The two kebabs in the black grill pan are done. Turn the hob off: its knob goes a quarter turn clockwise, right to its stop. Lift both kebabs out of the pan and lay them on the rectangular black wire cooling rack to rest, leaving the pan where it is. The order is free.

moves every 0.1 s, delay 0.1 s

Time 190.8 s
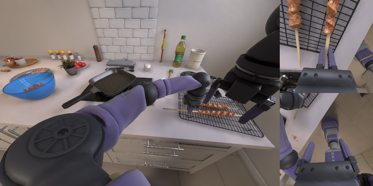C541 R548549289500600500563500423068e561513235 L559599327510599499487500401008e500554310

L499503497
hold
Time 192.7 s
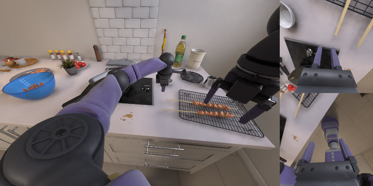C541 R549549289500600500563500423068e561513235 L524586363512596525491526404024e472547320

L459504542510499500500
L466507536509499500500
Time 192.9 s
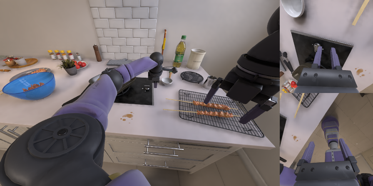C541 R549549289500600500563500423068e561513235 L518586371512595530492531405024e470547320

L474509529507499500500
L484512518505499500500
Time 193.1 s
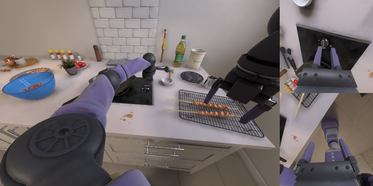C541 R549549289500600500563500423068e562513235 L511588379512593535493536407024e467547320

L493513509
L498508503
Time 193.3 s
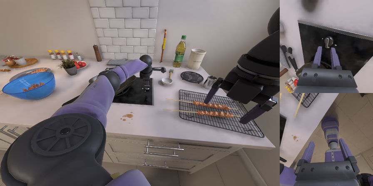C541 R549549289500600500563500423068e562513235 L508592383512592538493539408024e468549320

hold
hold
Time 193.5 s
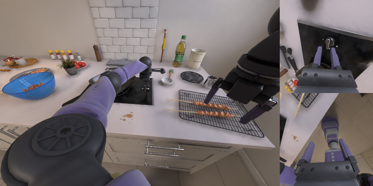C541 R549549289500600500563500423068e561513235 L508593383512592538493539408024e468549320

hold
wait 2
L500499496
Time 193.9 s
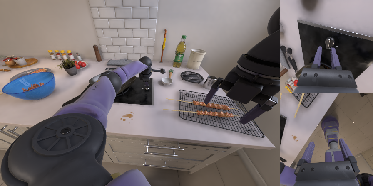C541 R549549289500600500563500423068e561513235 L508593384512592538493539408024e468549320

hold
L500499497
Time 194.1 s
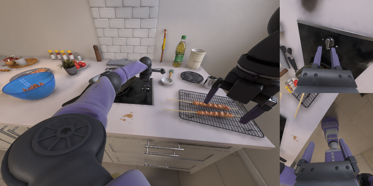C541 R549549289500600500563500423068e561513235 L508593383512592538493539408024e468549320

hold
hold
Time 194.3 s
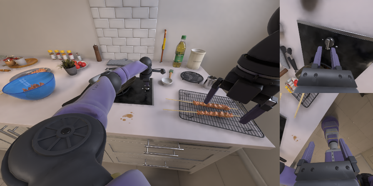C541 R549549289500600500563500423068e561513235 L509593383512592538493539408024e468549320

L499508500500500500496
L500517502500501500500
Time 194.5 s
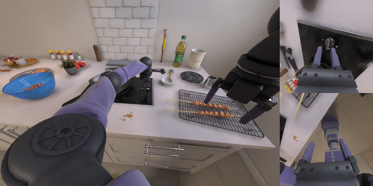C541 R549549289500600500563500423068e561513235 L508595384512592538493539408024e469550320

L501517502
L500512500
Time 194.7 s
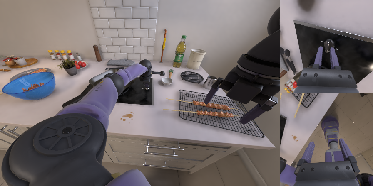C541 R549549289500600500563500423068e561513235 L509599385512592538493539408020e472551319

L499506498
L499501497
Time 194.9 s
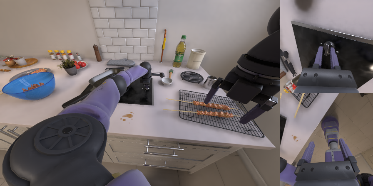C541 R549549289500600500563500423068e561513235 L509601385512592538493539408020e473552319

hold
hold
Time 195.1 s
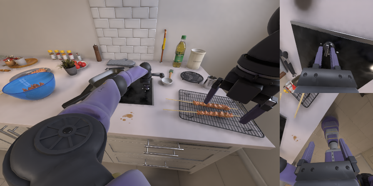C541 R549549289500600500563500423068e561513235 L509601386512592538493539408020e473552319

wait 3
L499498496
hold
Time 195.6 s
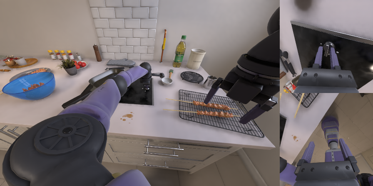C541 R549549289500600500563500423068e561513235 L509601386512592538493539408020e473552319

L499498496
hold
hold
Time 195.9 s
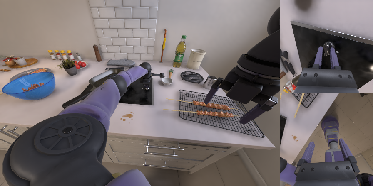C541 R549549289500600500563500423068e561513235 L509601385512592538493539408020e473552319

L499499496501500500488
hold
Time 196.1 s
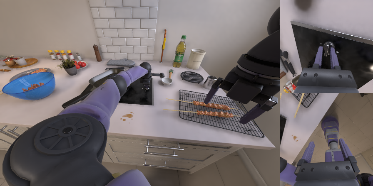C541 R549549289500600500563500423068e561513235 L509601385512592538492539408019e472552319

L499498497500500500500
hold
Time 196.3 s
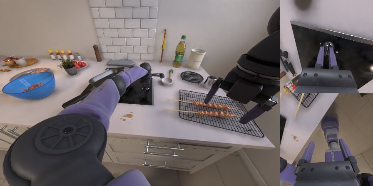C541 R549549289500600500563500423068e561513235 L509601385512592538492539408013e472552319

L500498497501504502500
L499498497502510504500
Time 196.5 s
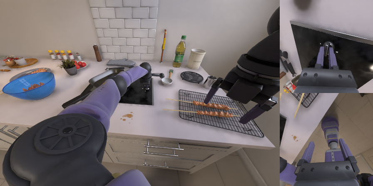C541 R549549289500600500563500423068e561513235 L509601385512592537490539408012e473552319

L499498497503517507500
L499498497505525511500
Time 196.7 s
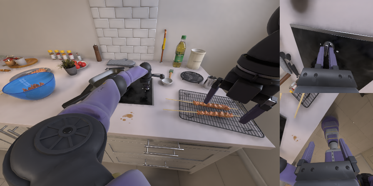C541 R549549289500600500563500423068e561513235 L509601385512592537476539411013e473552319

L499498497505530513500
L499498498505533514500
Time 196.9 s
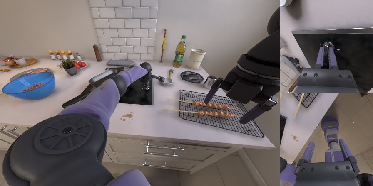C541 R549549289500600500563500423068e561513235 L509601385512592538459539418012e473552319

L499498498505535514492
L499499498505536515500
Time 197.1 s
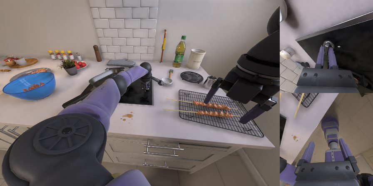C541 R549549289500600500563500423068e561513235 L509601385512592537430534438012e473551320

L499499498506536515500e503496501
L500500498506535514504
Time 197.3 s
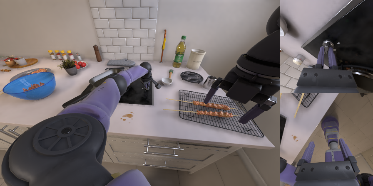C541 R549549289500600500563500423068e561513236 L509601385511592537415529455011e473551320

L500500498505532513500
L500500498504528511504
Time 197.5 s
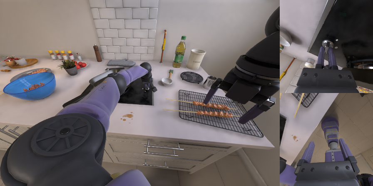C541 R549549289500600500563500423068e561513236 L509601386511592538404520480010e473550320

L500500498503523509500
L500500498503517507500
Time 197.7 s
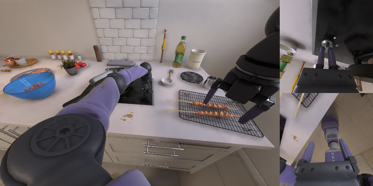C541 R549549289500600500563500423068e561513236 L509601385512592538401513500010e473550320

L500500497502512505500
L500500497501509503500
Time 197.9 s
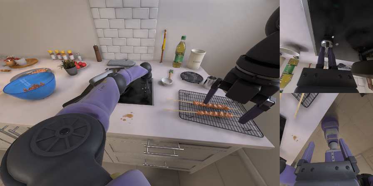C541 R549549289500600500563500423068e561513236 L509601385511592538401507512009e473550320

L500500497501506502500
hold
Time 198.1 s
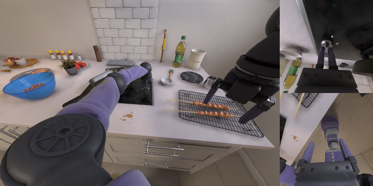C541 R549549289500600500563500423068e561513235 L509601385511592538402505517010e473550320

L500500497501502500500
hold
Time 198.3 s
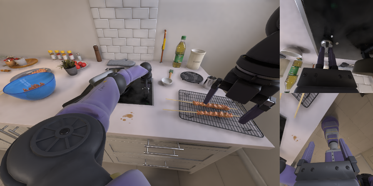C541 R549549289500600500563500423068e561513235 L509601385511592538402505518011e472550320

hold
L499499497500500500500
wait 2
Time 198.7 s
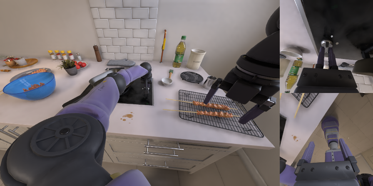C541 R549549289500600500563500423068e561513235 L509601385511592538402505518010e472550320

hold
L499498497500500500500
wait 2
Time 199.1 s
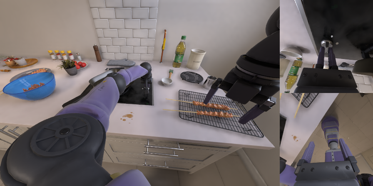C541 R549549289500600500563500423068e561513235 L508601385511592538402504517010e472550320

hold
L499498497500501500530
hold
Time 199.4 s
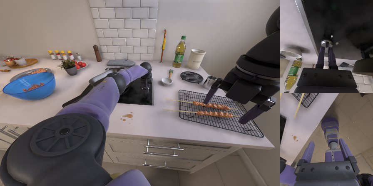C541 R549549289500600500563500423068e561513235 L508601385511592538402504517010e472550320

hold
hold
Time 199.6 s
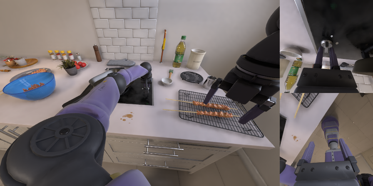C541 R549549289500600500563500423068e561513235 L508601385511592538402504518024e472550320

hold
hold
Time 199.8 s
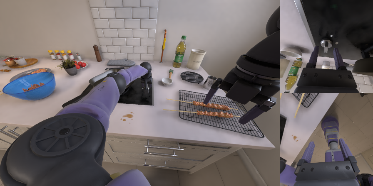C541 R549549289500600500563500423068e562513235 L509601385511592538402504518040e472550319

L499496495
L498485492501501499500
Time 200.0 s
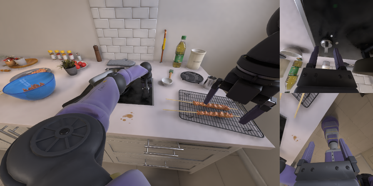C541 R549549289500600500563500423068e562513235 L509600385511592538402504518040e472550320

L497471488
L495459482
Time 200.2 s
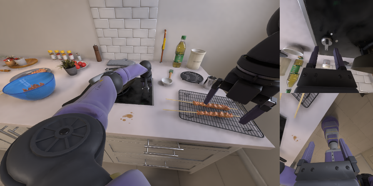C541 R549549289500600500563500423068e561513235 L508596384512592539402505519040e469549320

L494453479
L494457479
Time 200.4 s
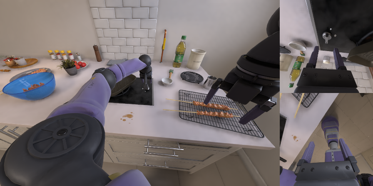C541 R549549289500600500563500423068e562513235 L507584379512591539402505519040e461544320

L495464481
L496472486
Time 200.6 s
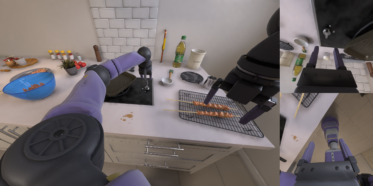C541 R549549289500600500563500423068e562513235 L506578376512591539402505519040e459543320

L497480490
L498490493
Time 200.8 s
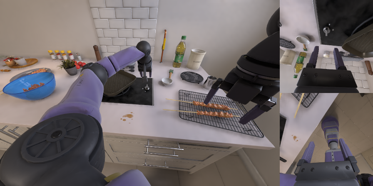C541 R549549289500600500563500423068e562513235 L505572374512591539402505519040e457541319

hold
hold
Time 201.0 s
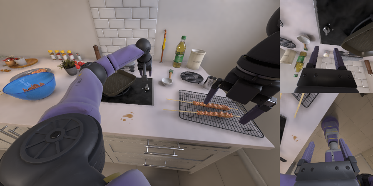C541 R549549289500600500563500423068e562513235 L505571373512592538402505519040e456540319

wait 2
L500499498
L500499499
hold
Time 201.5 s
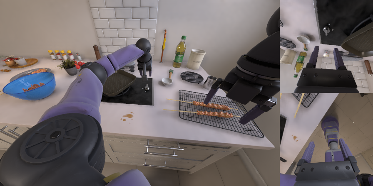C541 R549549289500600500563500423068e562513235 L505571373512592538402505519040e457540319

L500499499
hold
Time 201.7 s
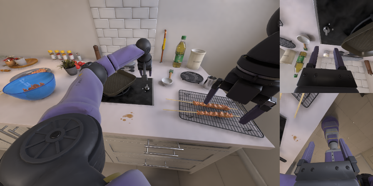C541 R549549289500600500563500423068e562513235 L505571373512592538402505519040e457540319

hold
hold
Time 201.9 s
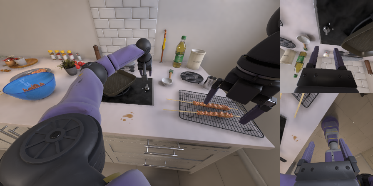C541 R549549289500600500563500423068e562513235 L505571373512592538402505519040e457540319

hold
hold
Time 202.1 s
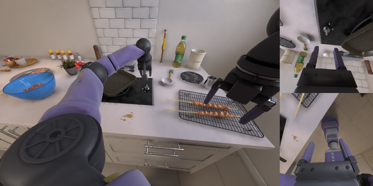C541 R549549289500600500563500423068e562513235 L505571373512592538402505519040e457540319

hold
hold
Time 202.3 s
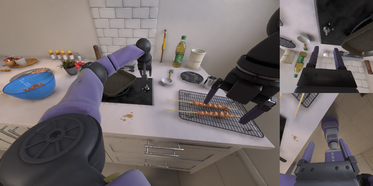C541 R549549289500600500563500423068e562513235 L505571373512592538402505519040e457540319

hold
hold
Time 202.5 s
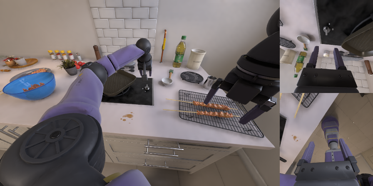C541 R549549289500600500563500423068e562513235 L505571373512592538402505519040e457540319

done
